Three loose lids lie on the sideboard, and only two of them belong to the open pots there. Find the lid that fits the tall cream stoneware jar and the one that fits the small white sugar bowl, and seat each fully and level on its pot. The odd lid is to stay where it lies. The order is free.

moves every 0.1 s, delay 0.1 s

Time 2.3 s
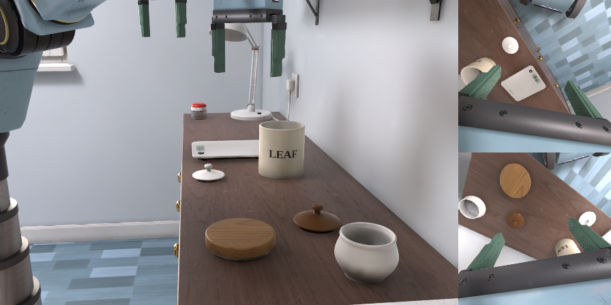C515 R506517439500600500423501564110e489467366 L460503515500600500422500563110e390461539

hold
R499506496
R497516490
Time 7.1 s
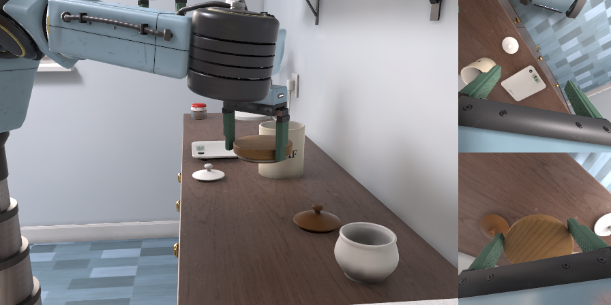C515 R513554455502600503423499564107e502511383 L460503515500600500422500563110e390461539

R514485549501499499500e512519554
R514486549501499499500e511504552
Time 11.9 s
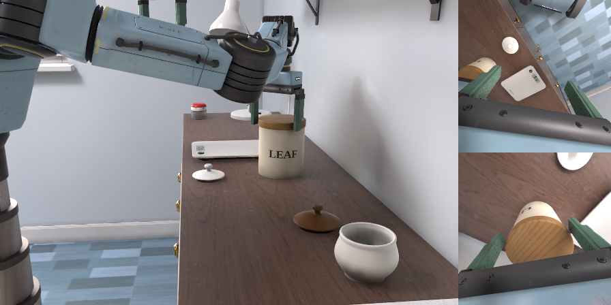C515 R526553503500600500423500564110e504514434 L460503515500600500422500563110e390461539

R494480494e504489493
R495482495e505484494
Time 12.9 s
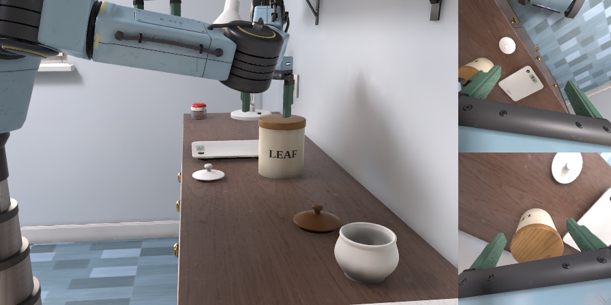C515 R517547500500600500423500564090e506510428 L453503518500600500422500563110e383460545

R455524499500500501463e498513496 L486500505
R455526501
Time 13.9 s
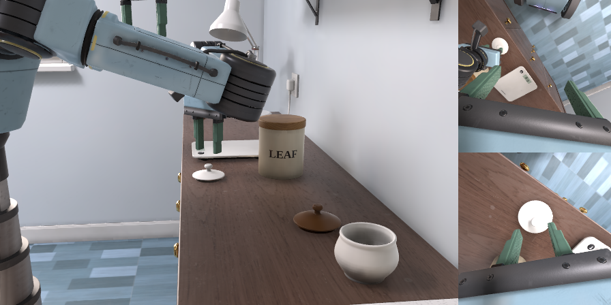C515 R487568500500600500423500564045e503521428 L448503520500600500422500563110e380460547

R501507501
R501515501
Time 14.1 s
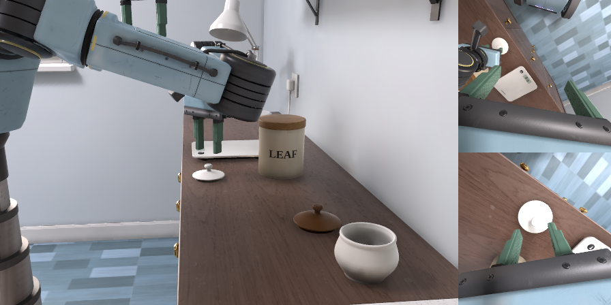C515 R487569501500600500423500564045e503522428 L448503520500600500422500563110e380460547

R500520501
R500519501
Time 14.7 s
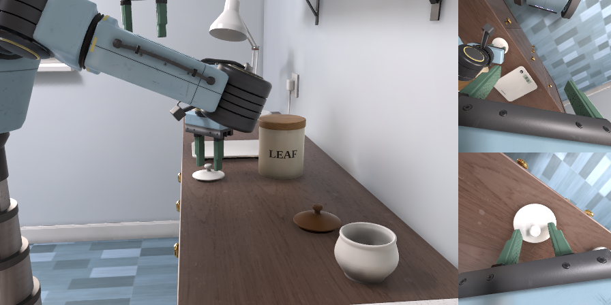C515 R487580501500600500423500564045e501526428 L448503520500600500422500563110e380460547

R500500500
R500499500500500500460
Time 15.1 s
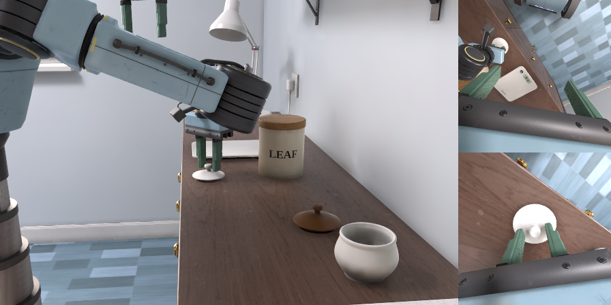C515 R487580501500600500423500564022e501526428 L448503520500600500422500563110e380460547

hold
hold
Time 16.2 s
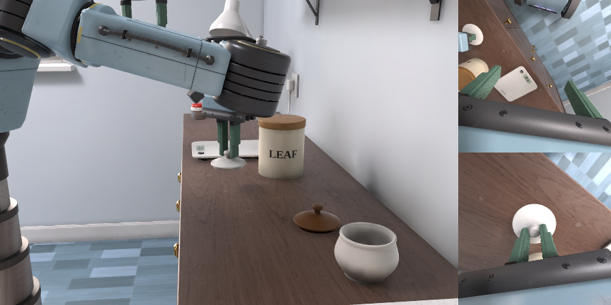C515 R502564475501600501423500564019e506514400 L448503520500600500422500563110e380460547

R526487453
R526488452500500500500
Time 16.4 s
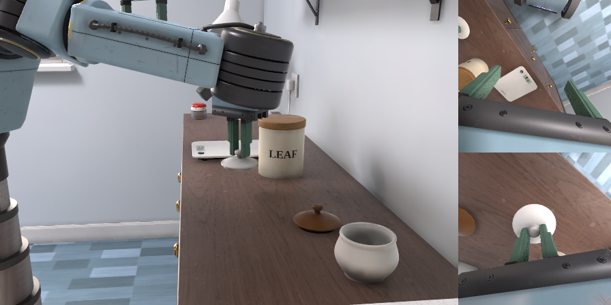C515 R508561465502600502423500564019e505509390 L448503520500600500422500563110e380460547

R527490452501500500500
R527490452501500499500
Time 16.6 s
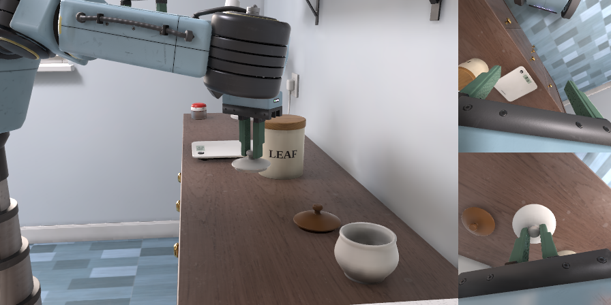C515 R514559455502600502423500564019e502504380 L448503520500600500422500563110e380460547

R527491452
R527492452500500499500
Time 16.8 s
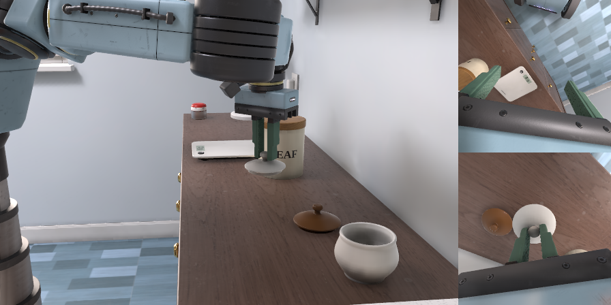C515 R519557445502600503423500564019e498499371 L448503520500600500422500563110e380460547

R527493451
R526494451500500499500
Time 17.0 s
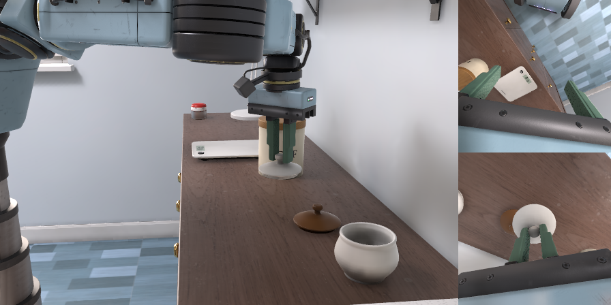C515 R525555434503600503423500563019e494493364 L448503520500600500422500563110e380460547

R527495451501500499500
R527496451
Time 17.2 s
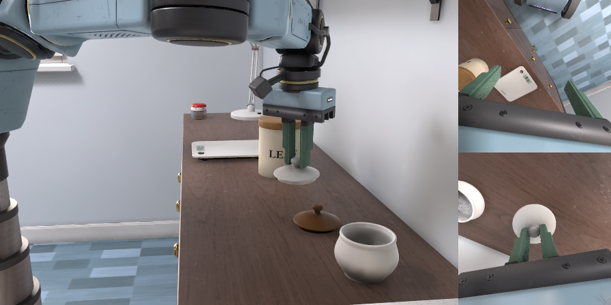C515 R531554424503600504423500563019e490489359 L448503520500600500422500563110e380460547

R527497451500500499500e484487485
R527499451501500499500e486493487
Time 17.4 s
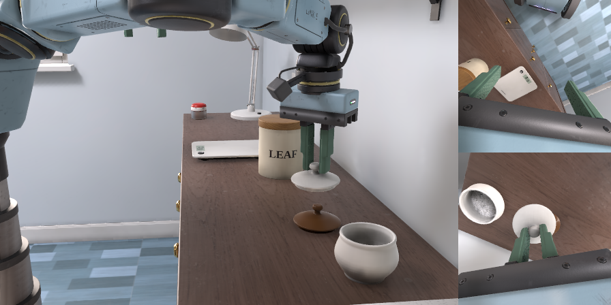C515 R537553413504600504423500563019e486485356 L448503520500600500422500563110e380460547

R527503452501500498500e488493490
R525507455501500498500e493496494
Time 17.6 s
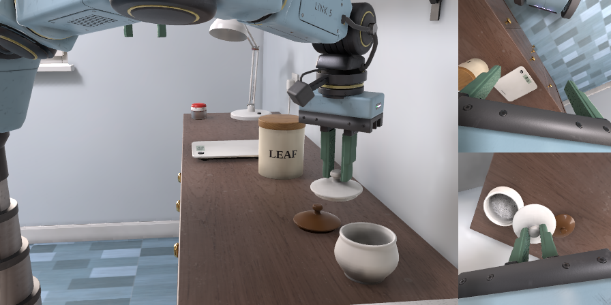C515 R543554403505600506423500563019e484484354 L448503520500600500422500563110e380460547

R518513467501500499500
R511515480501500498500
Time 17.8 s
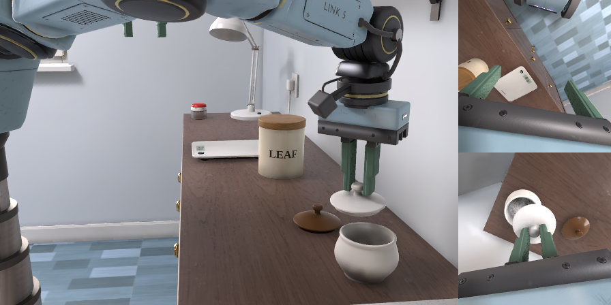C515 R548556395506600507423500563019e483484353 L448503520500600500422500563110e380460547

R505511491
hold
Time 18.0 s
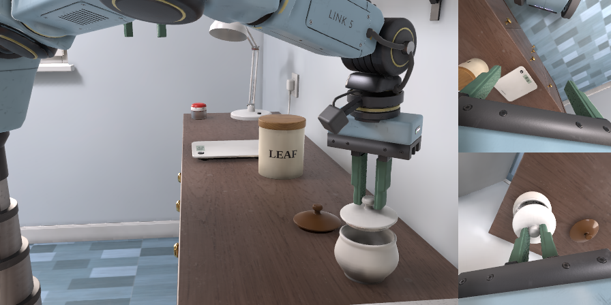C515 R549559393507599507423501563019e483484353 L448503520500600500422500563110e380460547

hold
hold
hold
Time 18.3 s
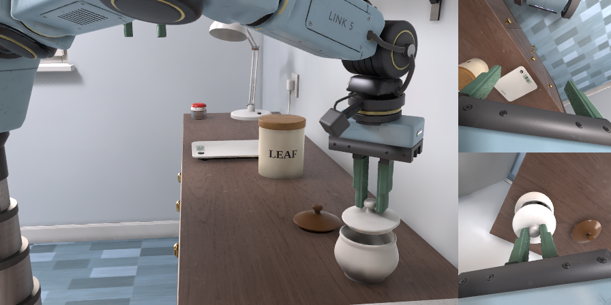C515 R549559393507599507423501563019e483484353 L448503520500600500422500563110e380460547

R499505500501500501500
R498509500
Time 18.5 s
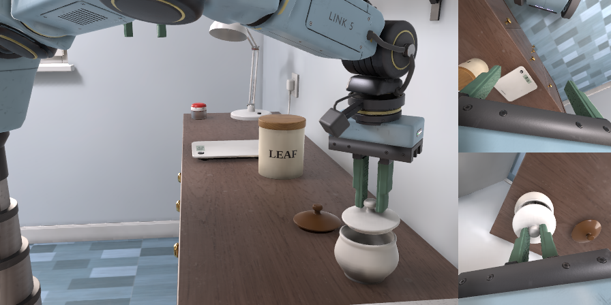C515 R549560393506599508423500563019e483484353 L448503520500600500422500563110e380460547

R498509499501500501500
R499506500
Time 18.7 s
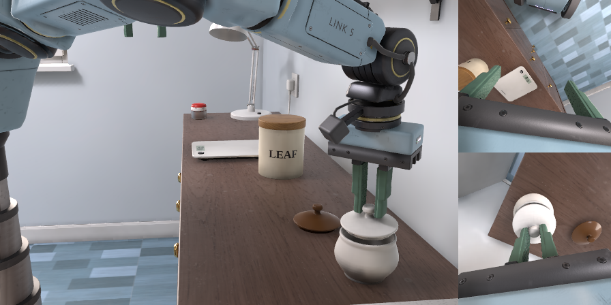C515 R548562392506599508423499563019e483485353 L448503520500600500422500563110e380460547

R499503499
R498502498
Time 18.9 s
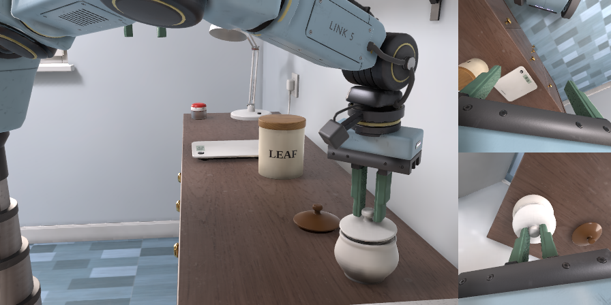C515 R548563392506599509423499563019e483485353 L448503520500600500422500563110e380460547

R499502499
R500503500499500501500
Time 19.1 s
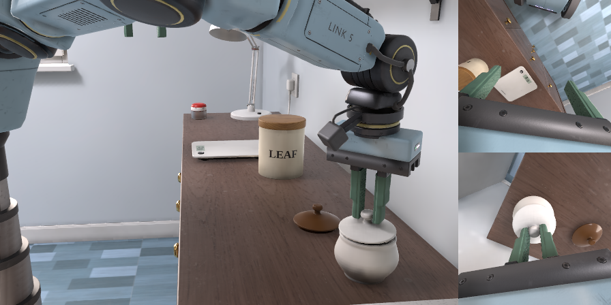C515 R548563392506599509423499563019e483485353 L448503520500600500422500563110e380460547

R501505501495500504500
R502505502492500506500
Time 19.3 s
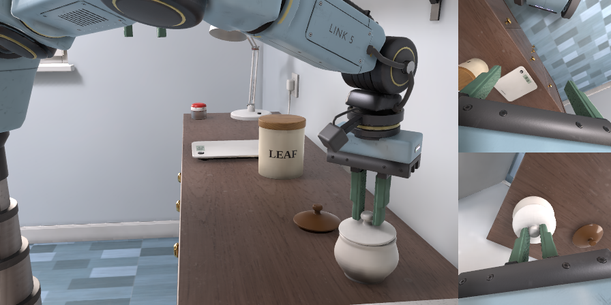C515 R548564392503600506423499563019e485486354 L448503520500600500422500563110e380460547

R501503502494500505500
R500501501
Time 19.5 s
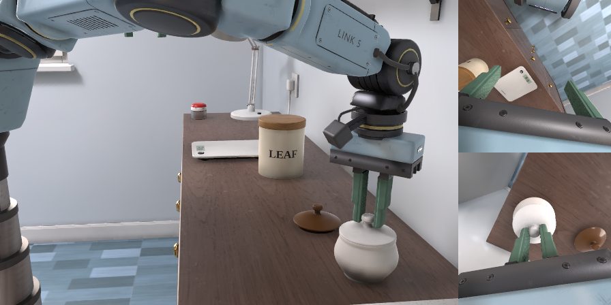C515 R548565393499600501423499563019e487488357 L448503520500600500422500563110e380460547

hold
hold
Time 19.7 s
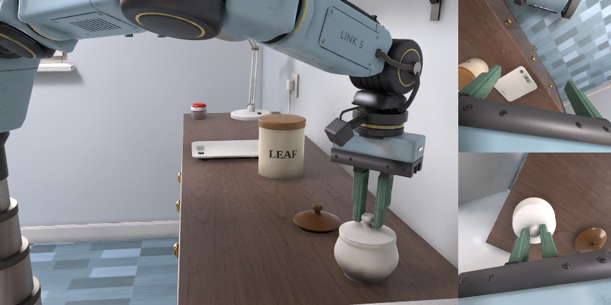C515 R548565393499600501423499563019e487488357 L448503520500600500422500563110e380460547

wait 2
R500501500500500500517
hold
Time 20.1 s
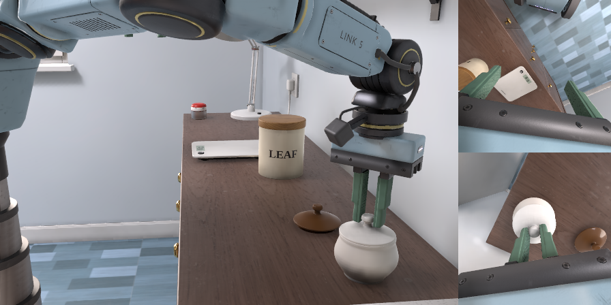C515 R548565393499600501423499563019e487488357 L448503520500600500422500563110e380460547

hold
hold
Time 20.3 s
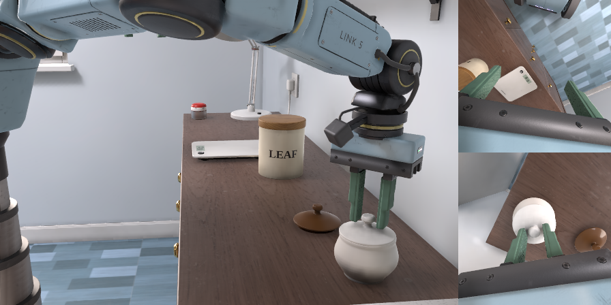C515 R548565393499600501423499563036e487488357 L448503520500600500422500563110e380460547

R500492500
R500478500
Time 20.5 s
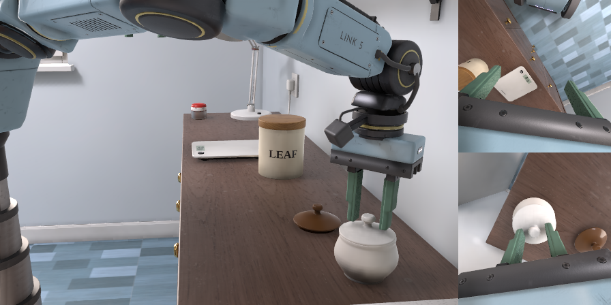C515 R548565393499600500423499563036e487487357 L448503520500600500422500563110e380460547

R501464500500500500540
R501453500500500500540
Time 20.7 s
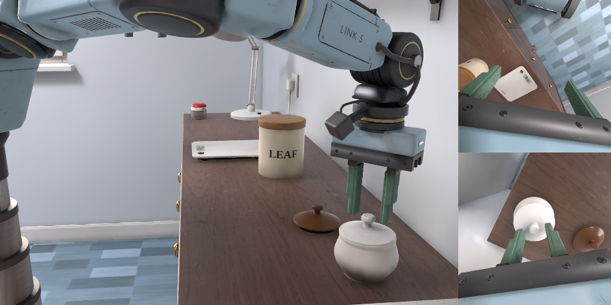C515 R548559393499600501423499563036e486486356 L448503520500600500422500563110e380460547

R500453500500500500540
R500462500500500500540
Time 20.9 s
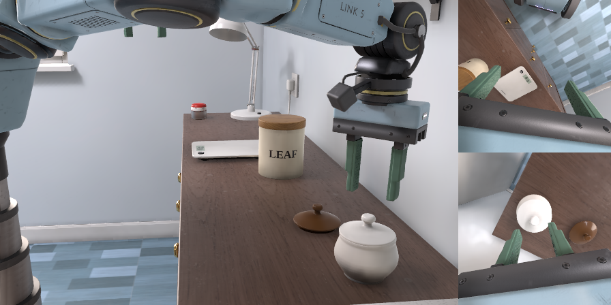C515 R549548393499600501423499563061e485485355 L448503520500600500422500563110e380460547

R500477499500500500540
R501490499500500501528
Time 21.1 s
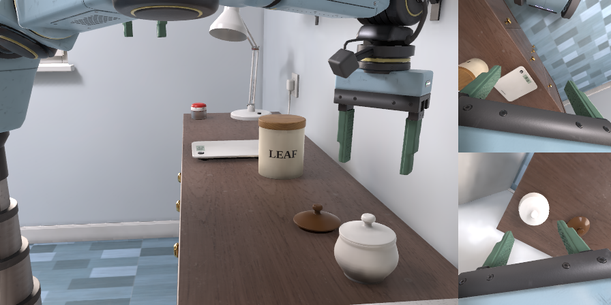C515 R548541393500600501423499563090e485484354 L448503520500600500422500563110e380460547

hold
R500501501500500500500
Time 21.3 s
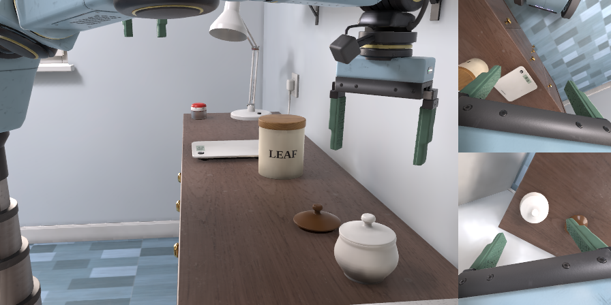C515 R548539392499600501423498563110e485484355 L448503520500600500422500563110e380460547

hold
hold
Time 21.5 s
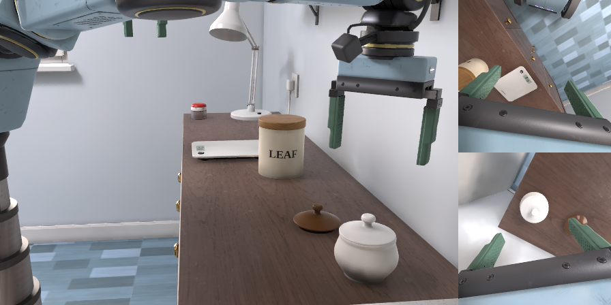C515 R548540393499600501423499563110e485484355 L448503520500600500422500563110e380460547

hold
hold
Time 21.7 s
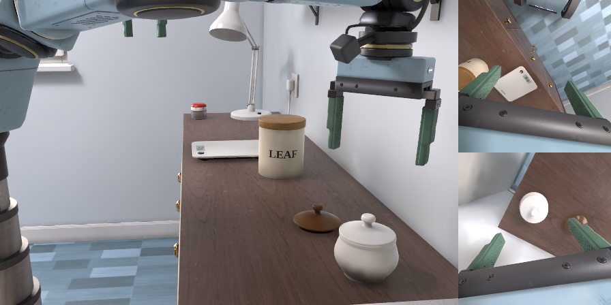C515 R548540393499600501423499563110e485484355 L448503520500600500422500563110e380460547

hold
hold
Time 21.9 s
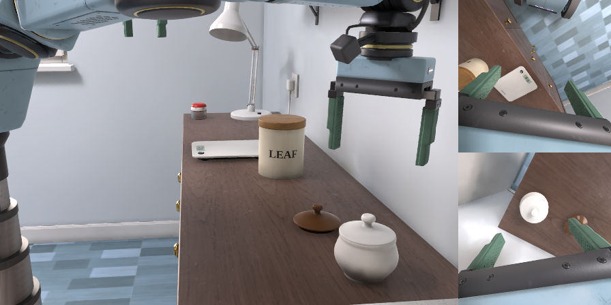C515 R548540393499600501423499563110e485484355 L448503520500600500422500563110e380460547

hold
hold
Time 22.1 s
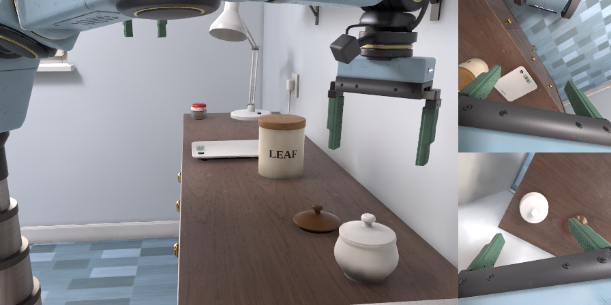C515 R548540393499600501423499563110e485484355 L448503520500600500422500563110e380460547

hold
hold
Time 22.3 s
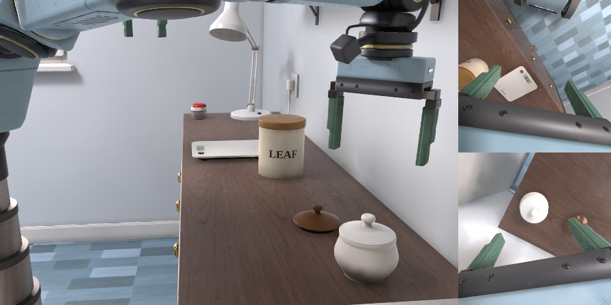C515 R548540393499600501423499563110e485484355 L448503520500600500422500563110e380460547

done
